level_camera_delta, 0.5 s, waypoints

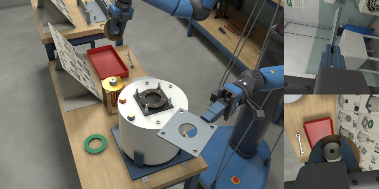R -109 643 1078, -26 97 1, -85 -23 -47, 33. L 179 554 484, -72 0 -69, 1 100 0, 5. Base. Camera 1691, 1 69 72, 100 -1 0

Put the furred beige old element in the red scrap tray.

R465525588534478493468 L501498500499500501495
